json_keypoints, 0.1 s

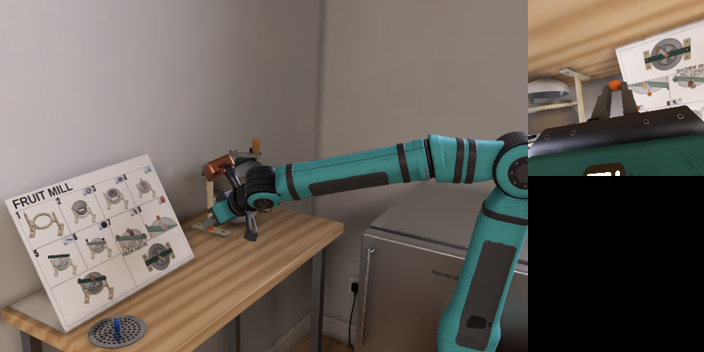R 650 -119 113, 67 -41 -62, 52 86 0, 19. Camera 319 1207 689, 14 -94 -31, -99 -15 1
{"arm": {"points": [569.1, -69.9, 186.9, 639.8, -135.3, 112.7, 659.8, -102.2, 112.7]}}

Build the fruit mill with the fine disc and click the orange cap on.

{"arm": {"points": [568.2, -108.3, 247.6, 642.9, -167.1, 173.6, 654.2, -148.9, 173.6]}}
